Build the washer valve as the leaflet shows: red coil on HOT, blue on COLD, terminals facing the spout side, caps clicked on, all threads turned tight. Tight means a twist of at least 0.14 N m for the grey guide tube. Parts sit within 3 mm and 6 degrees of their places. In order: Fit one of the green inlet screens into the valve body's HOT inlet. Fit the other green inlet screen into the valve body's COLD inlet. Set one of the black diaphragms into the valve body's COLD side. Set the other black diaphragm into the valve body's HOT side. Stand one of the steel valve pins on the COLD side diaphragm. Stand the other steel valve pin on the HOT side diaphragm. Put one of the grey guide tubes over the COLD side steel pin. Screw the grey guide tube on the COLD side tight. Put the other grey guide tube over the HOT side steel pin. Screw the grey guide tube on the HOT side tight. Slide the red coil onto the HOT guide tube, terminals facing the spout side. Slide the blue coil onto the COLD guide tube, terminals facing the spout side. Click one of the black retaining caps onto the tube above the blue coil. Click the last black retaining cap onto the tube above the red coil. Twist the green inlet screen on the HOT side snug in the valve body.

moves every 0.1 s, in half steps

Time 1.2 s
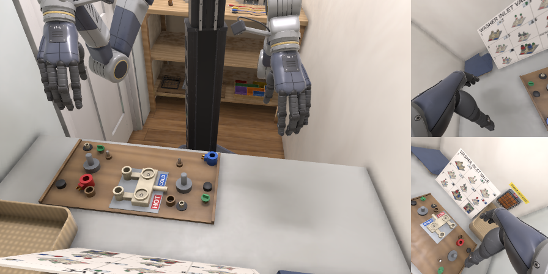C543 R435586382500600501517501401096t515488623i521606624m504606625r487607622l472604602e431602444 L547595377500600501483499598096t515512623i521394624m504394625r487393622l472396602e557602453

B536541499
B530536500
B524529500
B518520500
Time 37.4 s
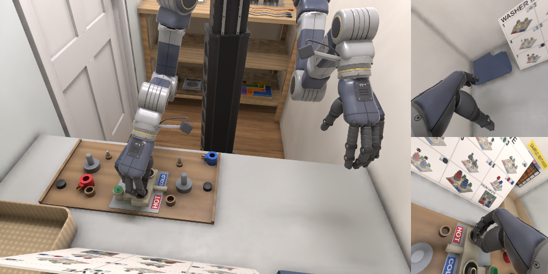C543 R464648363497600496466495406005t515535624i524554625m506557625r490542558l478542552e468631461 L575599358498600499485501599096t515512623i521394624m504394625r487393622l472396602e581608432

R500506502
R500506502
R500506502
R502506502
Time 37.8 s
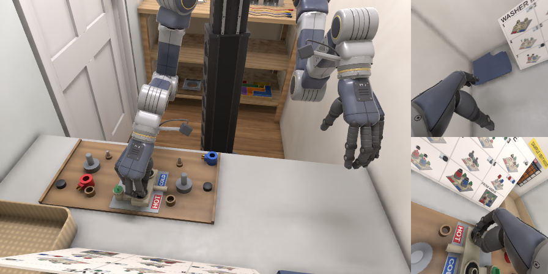C543 R464649362497600496466495406004t515536624i524554625m506557625r490542558l478542552e469631461 L574599358498600499485501599096t515512623i521394624m504394625r487393622l472396602e581608432

hold
hold
Rt500504499i499497499m500497498
Rt500501500i500499500m500499500
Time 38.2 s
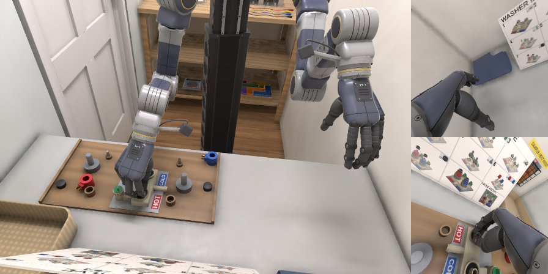C543 R464649362497600496466495406005t515536624i524554625m506557625r490542558l478542552e469631461 L574599358498600499485501599096t515512623i521394624m504394625r487393622l472396602e581608432

R502500504t500499500i500501500m500501500
R502498504t500498500i500502500m500502500
R502492504t500496500i500504500m500503500
R504484506500502500500t500494501i500504500m500504500
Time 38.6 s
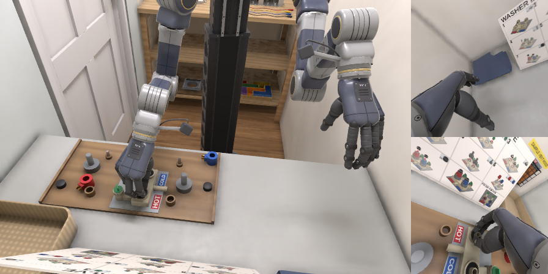C543 R464648363497600496466495406010t515533624i524557626m506560625r490542558l478542552e469631461 L574599358498600499485501599096t515512623i521394624m504394625r487393622l472396602e581608432

R514472521500512500500t500494501i500508500m500505500r500498503l500499502
R526468542502524500500t500498501i500506500m500503500r501497504l501498505
R542478563502534498500r500499506l500499503
R551488574502542498500t500501500r500500504l500500503
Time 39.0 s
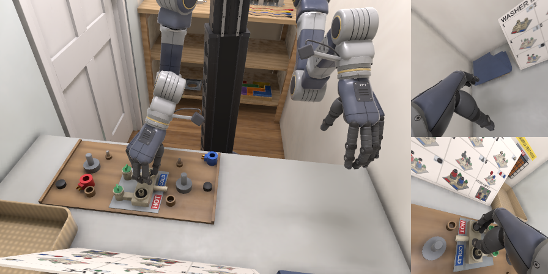C543 R471643373497600497448496415019t515530625i524564626m506564625r490540563l478540556e472631463 L574599358498600499485501599096t515512623i521394624m504394625r487393622l472396602e581608432

R555496580504546498500r500501503l500500502
R555500582504546498500r500500502
R553504580504546498500r500500502
R549508574504546496500l501500501
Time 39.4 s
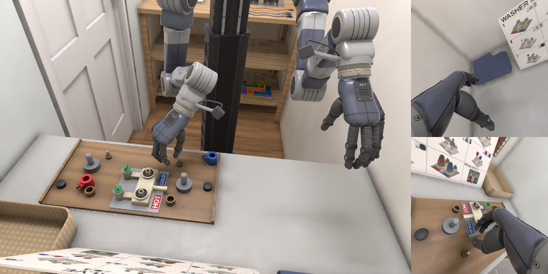C543 R482644390499600499422499438018t515530625i524564626m506564625r490540566l478540558e477632469 L575599358498600499485501599096t515512623i521394624m504394625r487393622l472396602e581608432

R537514555502536498500
R521518534502522498500
R510514517502510498500l500499501
R504504506502504500500
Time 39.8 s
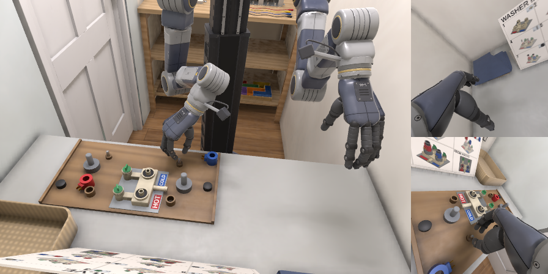C543 R486647396500600500413500450018t515530625i524564626m506564625r490540566l479539559e478632472 L575599358498600499485501599096t515512623i521394624m504394625r487393622l472396602e581608432

R502500502
R500500502
hold
hold
hold
